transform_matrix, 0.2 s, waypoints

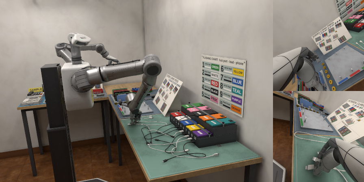R 402 -20 6, -16 3 -99, 64 76 -8, 2, tips 17 37 122, 19 64 123, 7 47 69, -11 46 61. L 356 450 332, 0 0 -100, -100 0 0, 104, tips 9 10 133, 25 -112 135, 6 -113 135, -11 -113 131. Base. Camera 86 -1536 633, 22 95 -24, 97 -24 -5
right matrix: -0.751 0.641 -0.162 0.402 0.645 0.764 0.034 -0.020 0.146 -0.079 -0.986 0.006; gripper: 0.002; thumb: 0.017 0.037 0.122; index: 0.019 0.064 0.123; middle: 0.007 0.047 0.069; ring: -0.011 0.046 0.061
left matrix: 0.000 -1.000 -0.002 0.356 -1.000 0.000 0.000 0.450 0.000 0.002 -1.000 0.332; gripper: 0.104; thumb: 0.009 0.010 0.133; index: 0.025 -0.112 0.135; middle: 0.006 -0.113 0.135; ring: -0.011 -0.113 0.131
base: 0.000 0.000 0.000

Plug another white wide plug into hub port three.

right matrix: -0.745 0.647 -0.161 0.401 0.651 0.758 0.037 -0.019 0.146 -0.077 -0.986 0.006; gripper: 0.000; thumb: 0.018 0.044 0.120; index: 0.020 0.057 0.121; middle: 0.007 0.048 0.068; ring: -0.011 0.046 0.060
left matrix: 0.000 -1.000 -0.003 0.356 -1.000 0.000 0.000 0.449 0.000 0.003 -1.000 0.332
